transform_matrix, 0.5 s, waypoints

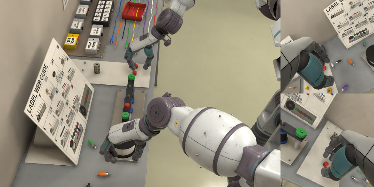R 540 -225 933, 0 0 -100, 100 -1 0, 31, tips 21 32 153, 34 84 155, 9 84 154. L 535 404 1075, 0 -1 -100, -100 -1 0, 44, tips 21 -26 153, 30 -90 155, 6 -90 154. Base. Camera 438 1240 2088, 5 -74 -67, -100 -8 2
right matrix: 0.011 1.000 0.003 0.540 1.000 -0.011 0.000 -0.225 0.000 0.003 -1.000 0.933; gripper: 0.031; thumb: 0.021 0.032 0.153; index: 0.034 0.084 0.155; middle: 0.009 0.084 0.154
left matrix: 0.006 -1.000 0.002 0.535 -1.000 -0.006 -0.007 0.404 0.007 -0.002 -1.000 1.075; gripper: 0.044; thumb: 0.021 -0.026 0.153; index: 0.030 -0.090 0.155; middle: 0.006 -0.090 0.154
base: 0.000 0.000 0.000

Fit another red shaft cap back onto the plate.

right matrix: 0.011 1.000 0.002 0.565 1.000 -0.011 0.000 -0.242 0.001 0.002 -1.000 0.892; thumb: 0.021 0.033 0.153; middle: 0.009 0.083 0.154
left thumb: 0.022 -0.025 0.153
